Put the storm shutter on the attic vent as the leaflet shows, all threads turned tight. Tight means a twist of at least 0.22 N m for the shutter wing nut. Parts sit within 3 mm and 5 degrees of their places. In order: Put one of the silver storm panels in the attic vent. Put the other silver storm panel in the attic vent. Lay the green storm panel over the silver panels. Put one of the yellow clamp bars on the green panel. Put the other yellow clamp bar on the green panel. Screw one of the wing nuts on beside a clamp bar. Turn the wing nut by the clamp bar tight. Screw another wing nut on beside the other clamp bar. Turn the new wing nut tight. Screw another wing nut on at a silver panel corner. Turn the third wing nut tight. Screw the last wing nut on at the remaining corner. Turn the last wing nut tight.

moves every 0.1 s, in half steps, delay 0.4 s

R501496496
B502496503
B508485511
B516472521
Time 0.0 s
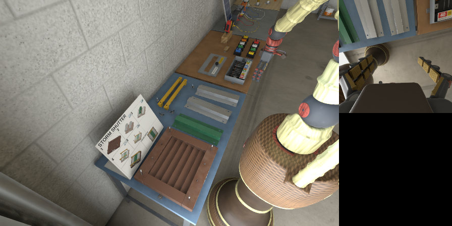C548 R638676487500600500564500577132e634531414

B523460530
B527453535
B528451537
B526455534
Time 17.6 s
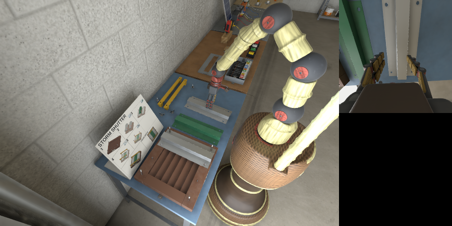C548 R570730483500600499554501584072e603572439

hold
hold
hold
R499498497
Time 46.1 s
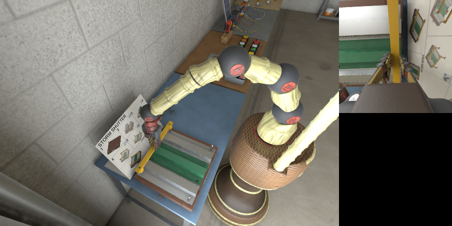C548 R470721391500600500413500549025e554588392

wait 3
R504496502
R504500500
R504502500
R502502501
R502502501
R502502501
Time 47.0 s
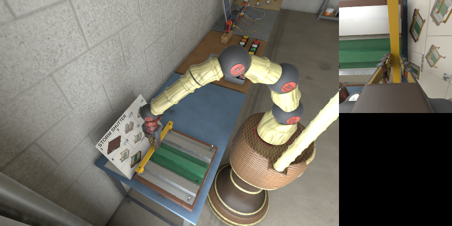C548 R470721391500600500413500549025e554588393

R504500502
hold
hold
hold
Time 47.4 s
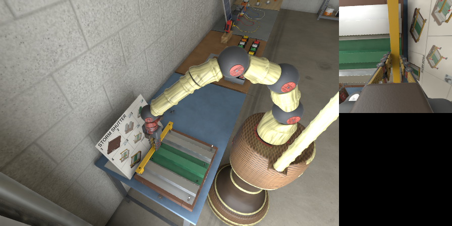C548 R470723391500600500413500549025e553589393

R503500499
R503508499
R503512499
R502510501
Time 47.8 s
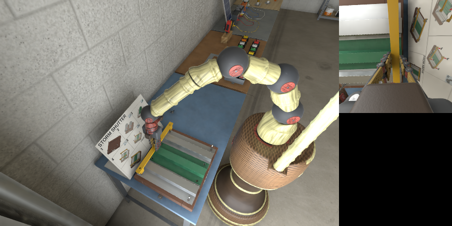C548 R470724391500600500413500549025e553589393

R502508501
R504508502
R504506502
R504504502
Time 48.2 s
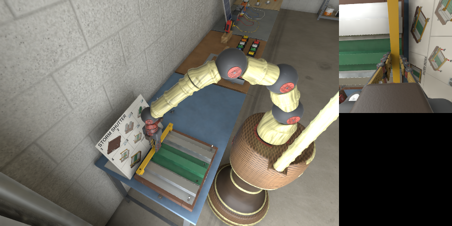C548 R470727391500600500413500549025e552591392

R502500501
R502498501
R504498502
R504498500
